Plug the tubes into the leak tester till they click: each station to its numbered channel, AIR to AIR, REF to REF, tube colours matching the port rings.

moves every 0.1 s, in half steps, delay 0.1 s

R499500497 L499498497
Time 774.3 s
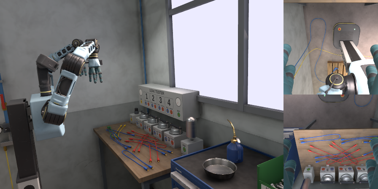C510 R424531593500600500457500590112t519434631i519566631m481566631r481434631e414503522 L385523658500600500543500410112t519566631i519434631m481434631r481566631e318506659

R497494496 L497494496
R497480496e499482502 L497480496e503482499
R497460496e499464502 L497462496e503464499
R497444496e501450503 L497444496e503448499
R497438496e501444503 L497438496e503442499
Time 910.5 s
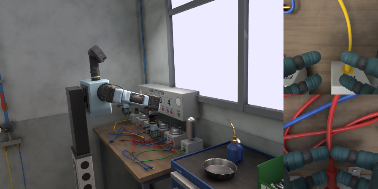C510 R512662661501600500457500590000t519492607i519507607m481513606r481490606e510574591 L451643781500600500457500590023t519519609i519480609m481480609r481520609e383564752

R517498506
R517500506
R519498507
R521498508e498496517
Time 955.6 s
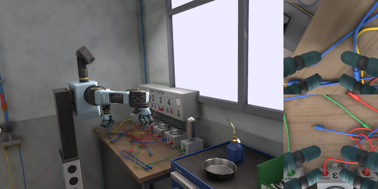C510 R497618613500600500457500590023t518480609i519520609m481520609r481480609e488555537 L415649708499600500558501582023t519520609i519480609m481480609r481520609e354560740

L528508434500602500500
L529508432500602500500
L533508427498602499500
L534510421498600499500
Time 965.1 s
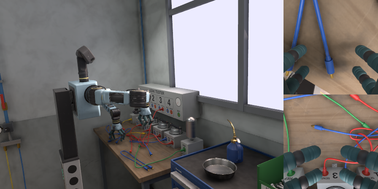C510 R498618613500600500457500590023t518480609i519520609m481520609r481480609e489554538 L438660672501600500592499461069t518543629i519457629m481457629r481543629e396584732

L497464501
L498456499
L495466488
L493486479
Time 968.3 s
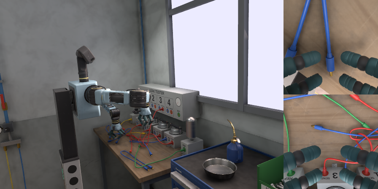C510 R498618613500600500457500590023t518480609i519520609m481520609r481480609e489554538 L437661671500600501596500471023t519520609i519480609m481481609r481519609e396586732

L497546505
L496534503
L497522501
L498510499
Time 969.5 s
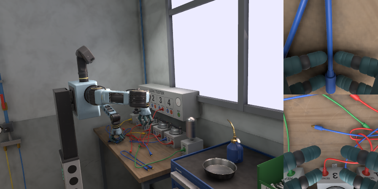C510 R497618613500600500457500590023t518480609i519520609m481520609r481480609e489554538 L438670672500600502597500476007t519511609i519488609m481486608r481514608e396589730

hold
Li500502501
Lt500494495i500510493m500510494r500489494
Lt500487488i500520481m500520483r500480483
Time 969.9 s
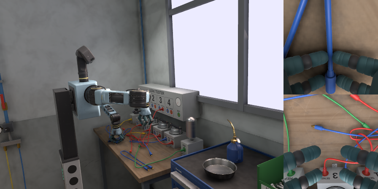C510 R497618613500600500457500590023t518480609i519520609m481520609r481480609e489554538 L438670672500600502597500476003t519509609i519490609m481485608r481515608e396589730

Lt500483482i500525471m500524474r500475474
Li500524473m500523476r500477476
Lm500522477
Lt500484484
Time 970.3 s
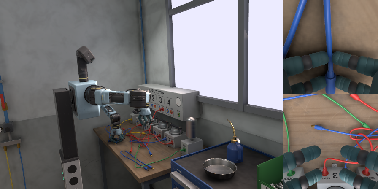C510 R498618613500600500457500590023t518480609i519520609m481520609r481480609e489554538 L438670672500600502597500476001t519508607i519490607m481488606r481511606e396589730

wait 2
L497468501
L503430499500496500500
L527390491500478500500
L550372480500458500500
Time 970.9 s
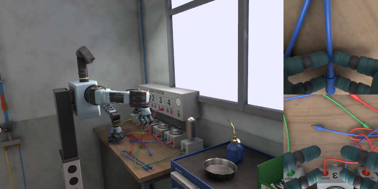C510 R498618613500600500457500590023t518480609i519520609m481520609r481480609e489554538 L438665672500600502597500477001t519508607i519490607m481488606r481511606e396588731

L582378469500436500500
L604392460500420500500
L617410457500410500500
L620424458500404500500
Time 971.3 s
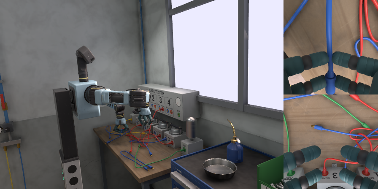C510 R497618613500600500457500590023t518480609i519520609m481520609r481480609e489554538 L450647668500600502599500510001t519508608i519490607m481488606r481511606e403585729

L618440477500402500500
L611454501500402500500
L589476541501402498500
L561498576499402497500
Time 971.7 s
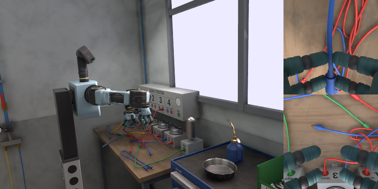C510 R498618613500600500457500590023t518480609i519520609m481520609r481480609e489554538 L469638665498600502581501559001t519508608i519491607m481488606r481511606e416585720

L533518605501402498500
L513532620501402498500
L500538627501402498500
L496542632501402498500
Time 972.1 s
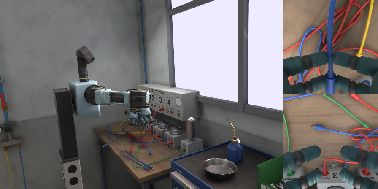C510 R498618613500600500457500590023t518480609i519520609m481520609r481480609e488554537 L475640680498600500540501592001t519508608i519491607m481488606r481511606e414586722

L495546638501402498500e448500535
L500550642503404499500
L508560639503410499500
L517570630503422499500
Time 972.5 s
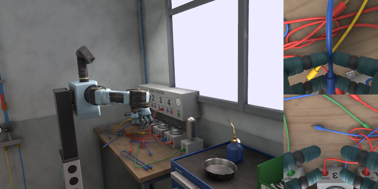C510 R497618613500600500457500590023t518480609i519520609m481520609r481480609e488554537 L475648701498600499488500599001t519508608i519491607m481488606r481511606e405587727

L528576603501442498500
L535574570501464498500
L528554538
hold
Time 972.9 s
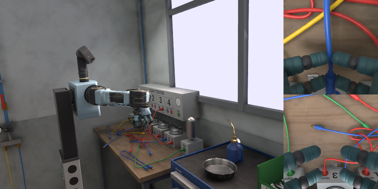C510 R497618613500600500457500590023t518480609i519520609m481520609r481480609e488554537 L480659717498600499458500591001t519508607i519491607m481488606r481511606e405588726

hold
L500502500
hold
hold
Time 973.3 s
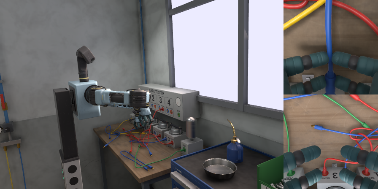C510 R497618613500600500457500590023t518480609i519520609m481520609r481480609e488554537 L481662718499600499457500590001t519508608i519491607m481488606r481511606e407589724

L504502500502498496500
L510504503
L513504504
L517500506
L517498506
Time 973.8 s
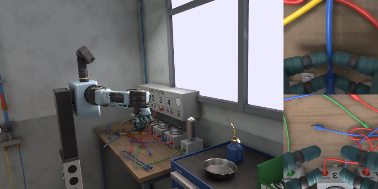C510 R498618613500600500457500590023t518480609i519520609m481520609r481480609e488554537 L483662719500600500456500590001t519508608i519491607m481488606r481511606e408589723

L518498509
L518498509
L518498509
L519498511
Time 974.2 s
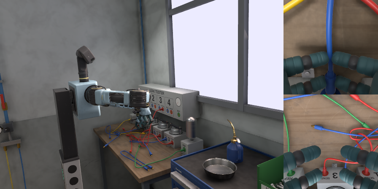C510 R497618613500600500457500590023t518480609i519520609m481520609r481480609e488554537 L485662720500600500456500590001t519508608i519491607m481488606r481511606e411589722

L523500511
L523500511
L525498512
hold
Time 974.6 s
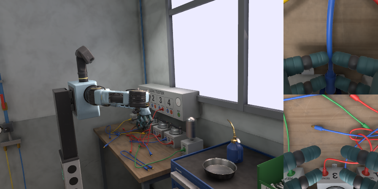C510 R497617613500600500457500590023t518480609i519520609m481520609r481480609e489554538 L487663721500600500456500590001t519508608i519491607m481488606r481511606e413589720

hold
Li500523475
hold
hold
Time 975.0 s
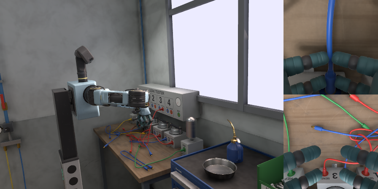C510 R496617613500600500457500590023t518480609i519520609m481520609r481480609e489554538 L488662721501600500456500590001t519508608i519491607m481488606r481511606e415588719

L505500503m500522478r500478477
L495500497t500489489i500518483m500517485r500483484
L493500496t500501498i500504496m500504497r500496497
Lt500510501i500491501m500494502r500507502
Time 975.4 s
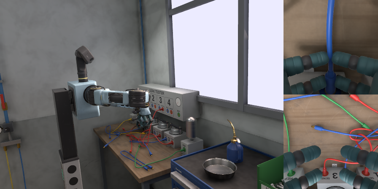C510 R497617613500600500457500590023t518480609i519520609m481520609r481480609e489554538 L488662721501600501456500590002t519508607i519491607m481488606r481512607e414588720

L493498497t500512502i500489502m500492503r500508503
Lt500511503i500487503m500491504r500508503
L487490496t500504501i500494502m500494502
L480476495m500498500r500501500
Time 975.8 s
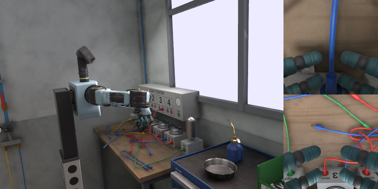C510 R498618613500600500457500590023t518480609i519520609m481520609r481480609e489554538 L488662721500600500456500590024t519521609i519480609m481481609r481520609e413589721

L465450494i500501500
L447428499500494500500m500501500
L425424512500468500500
L409436527500438500500
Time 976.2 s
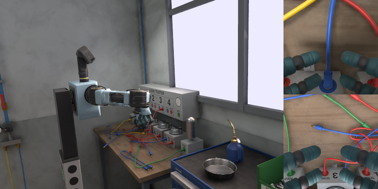C510 R498618613500600500457500590023t518480609i519520609m481520609r481480609e488554537 L482655720501600500455500589024t519520609i519480609m481480609r481520609e408588725

L407454535499414502500
L412468539499402502500e422484537
L419478538499398502500
L423482538499396502500
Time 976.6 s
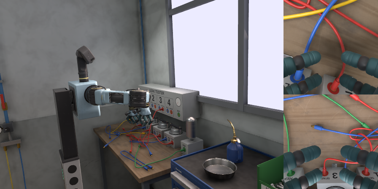C510 R497618613500600500457500590023t518480609i519520609m481520609r481480609e488554537 L469648726501600501421500562023t519520609i519480609m481480609r481520609e394586732

L423484538499396502500
L423486538499396502500
L417484542499396502500
L414484545499400502500
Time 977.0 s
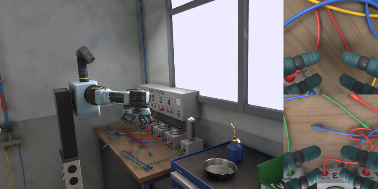C510 R497618613500600500457500590023t518480609i519520609m481520609r481480609e488554537 L457645732500600500401500510023t519520609i519480609m481480609r481520609e382583736

L407482548499420502500
L410482547500444500500
L432486534500468500500
hold
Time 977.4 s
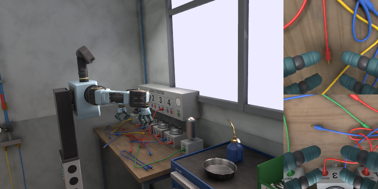C510 R497618613500600500457500590023t518480609i519520609m481520609r481480609e488554537 L443643739500600500405500469023t519520609i519480609m481480609r481520609e369577739

L484496506
hold
hold
hold
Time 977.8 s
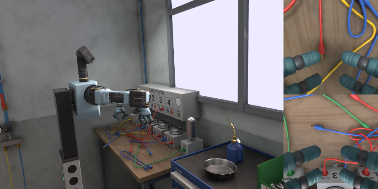C510 R498618613500600500457500590023t518480609i519520609m481520609r481480609e489554538 L440642741500600500406500465023t519520609i519480609m481480609r481520609e365573740

B500499500
B503491500
B508480500
B511472501
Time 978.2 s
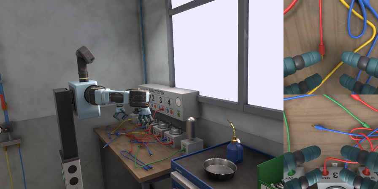C510 R498617612500600499457501590023t518480609i519520609m481520609r481480609e489554537 L441643740500600499406500465023t519520609i519480609m481480609r481520609e366573739

B510475500
hold
L492500503500500500500
R482492514499498497500 L483502512
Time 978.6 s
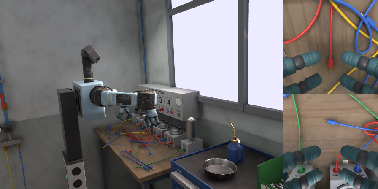C510 R508619604499600501457499590023t518480609i519520609m481520609r481480609e497554530 L451642731499600501406499465023t519520609i519480609m481480609r481520609e373574732

R485492513
hold
hold
hold
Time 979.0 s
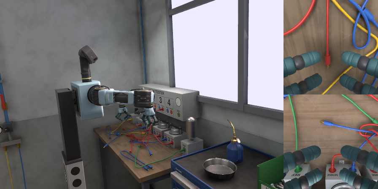C510 R504617607500600500456500590023t518480609i519520609m481520609r481480609e496554530 L447642735500600499406499465023t519520609i519480609m481480609r481520609e373574733

hold
hold
L493504505
L489524528
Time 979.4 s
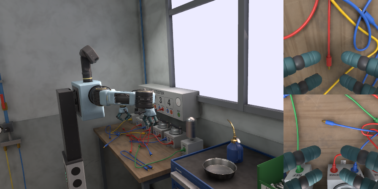C510 R505618606500600500456500590023t518480609i519520609m481520609r481480609e496554530 L448642734499600500406499465023t519520609i519480609m481480609r481520609e373574732

L484546550
L480564568501500498500
L478566572
L481548553
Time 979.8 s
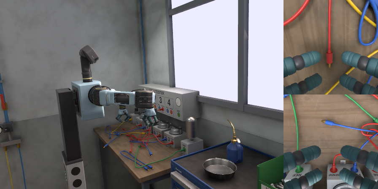C510 R506618606500600500456500590023t518480609i519520609m481520609r481480609e496554530 L446649741499600499406499465023t519520609i519480609m481480609r481520609e373575732

L487526531
hold
L496502503
hold
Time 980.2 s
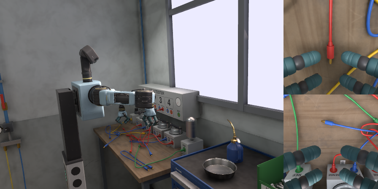C510 R505617606500600500456500590023t518480609i519520609m481520609r481480609e496554530 L444654747500600500406500465023t519520609i519480609m481480609r481520609e373576732

hold
L503520490
L506540483498498499500
L508558475
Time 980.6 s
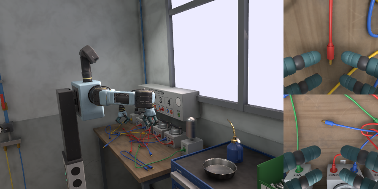C510 R505617606500600500456500590023t518480609i519520609m481520609r481480609e496554530 L445655746500600500406500465023t519520609i519480609m481480609r481520609e373576731

L509564473496498498500
L506562478498498499500
L504554487
L501544494
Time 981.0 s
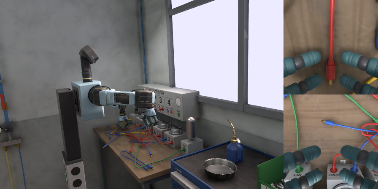C510 R505618606500600500456500590023t518480609i519520609m481520609r481480609e496554530 L446665743500600498407500464023t519520609i519480609m481480609r481520609e375581730

L500534496
hold
hold
L497508496
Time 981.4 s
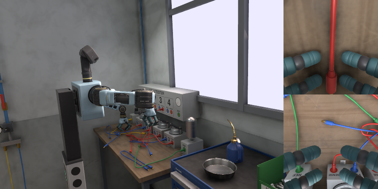C510 R505617606500600500456500590023t518480609i519520609m481520609r481480609e496554530 L446670743501600499407500463023t519520609i519480609m481481609r481520608e377584728

Lt500495500i500505500m500504501r500496501
hold
Lt500495500m500504501r500496501
Lt500495501i500505501m500504501r500496501
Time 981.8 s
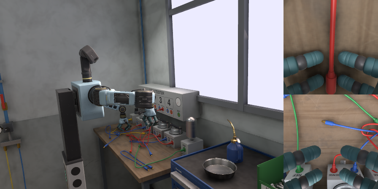C510 R505618606500600500456500590023t518480609i519520609m481520609r481480609e496554530 L446670742501600499407500463015t519516609i519484609m481484608r481516608e377584728

Lt500496501m500504501r500496501
Lt500496501i500504501m500504501r500496501
Lt500495500i500505500m500499501r500501501
Lt500495500i500505500
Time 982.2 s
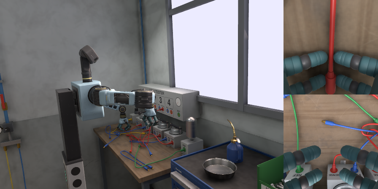C510 R505618606500600500456500590023t518480609i519520609m481520609r481480609e496554530 L446670742501600499407500463005t519511609i519489609m481486609r481514609e377585728

Lt500495500i500505500
Lt500499500i500501500m500500501r500500501
Lt500493494i500511491m500512492r500488492
Lt500486487i500520480m500521482r500479482
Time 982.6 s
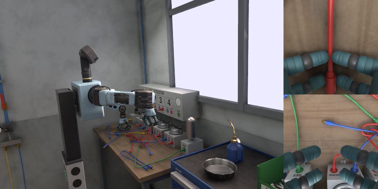C510 R505617606500600500456500590023t518480609i519520609m481520609r481480609e496554530 L446670742501600498407500463002t519508609i519490609m481486609r481514609e377584728

Lt500482481i500525471m500525473r500475473
Lt500483482i500524472r500476474
Lt500483483i500524473m500523476r500477475
hold
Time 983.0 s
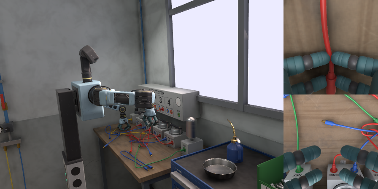C510 R505617606500600500456500590023t518480609i519520609m481520609r481480609e496554530 L446670742501600499407500463000t519507608i519491607m481489607r481512607e377585728

hold
L498468499
L498432495498502499500
L497394474500512500500
L495380446500526500500
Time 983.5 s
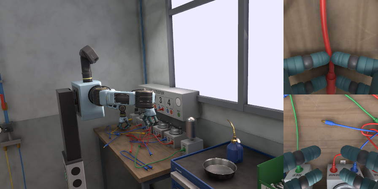C510 R506618606500600500456500590023t518480609i519520609m481520609r481480609e496554530 L446665742501600498407500464000t519508608i519492607m481489607r481512607e376583729

L503390408500542500500
L516406381500554500500
L537414369500564500500
L556414372499570502500i500523474
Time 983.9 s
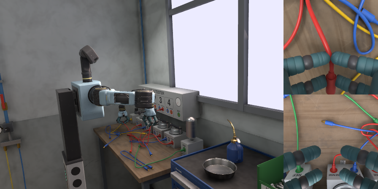C510 R505617606500600500456500590023t518480609i519520609m481520609r481480609e496554530 L448649729501600499401501485000t519508608i519492607m481489607r481512607e372576731

L570408379499576502500
L576404386500582500500e600528491
L580400390500584500500
L585400394500584500500
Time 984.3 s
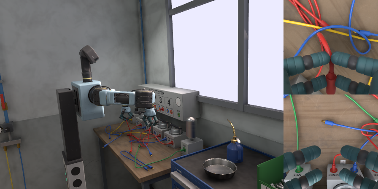C510 R505618606500600500456500590023t518480609i519520609m481520609r481480609e496554530 L458635710500600499403500525000t519508608i519492607m481489607r481512607e382580731

L597400411500584500500
L611404432500582500500e645474473
L625410463500576500500e639442474
L635420492501570498500e630426470
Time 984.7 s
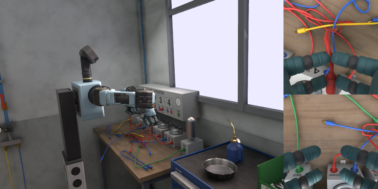C510 R505618606500600500456500590023t518480609i519520609m481520609r481480609e496554530 L474620697499600499424500565000t519508608i519492607m481489607r481512607e402581727

L640436519501562498500e619428460
L636454535501552498500
L620480541501536498500
L597502538502522496500
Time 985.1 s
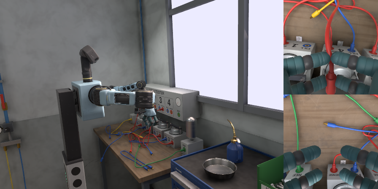C510 R506618606500600500456500590023t518480609i519520609m481520609r481480609e496554530 L496611699498600499449499586000t519508608i519492607m481489607r481512607e422571722

L562512528
L532510516
hold
hold
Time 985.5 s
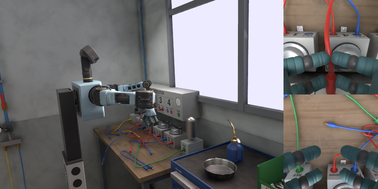C510 R506618606500600500456500590023t518480609i519520609m481520609r481480609e496554530 L506612703499600500456499590000t519508608i519492607m481489607r481512607e431567715

hold
hold
L497500501
hold
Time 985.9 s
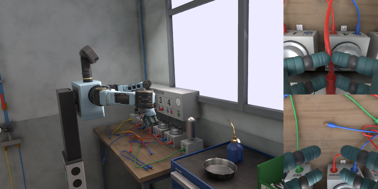C510 R505618606500600500456500590023t518480609i519520609m481520609r481480609e496554530 L506612704500600500455499589000t519508608i519492607m481489607r481512607e431567715

hold
hold
Li500523475
hold
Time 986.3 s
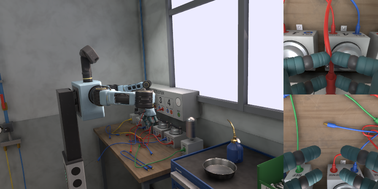C510 R505618606500600500456500590023t518480609i519520609m481520609r481480609e496554530 L506612704500600500455499589000t519508608i519492607m481489607r481512607e431567715

hold
hold
hold
L503500504498500499500
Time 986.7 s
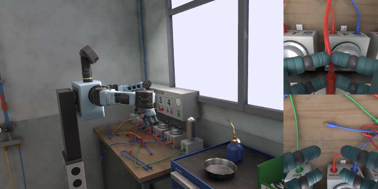C510 R506618606500600500456500590023t518480609i519520609m481520609r481480609e496554530 L506612704500600500455499589000t519508608i519492607m481489607r481512607e431567715

L508502506499500497500
L512502508
L512500508
L514498509
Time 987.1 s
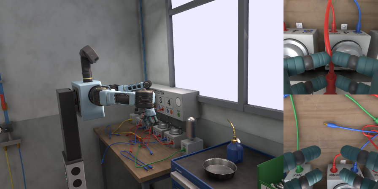C510 R505618606500600500456500590023t518480609i519520609m481520609r481480609e496554530 L508612705500600500455500589000t519508608i519492607m481489607r481512607e432567715

L514498509
L514498507
L514500507501500498500
L516500508502500496500
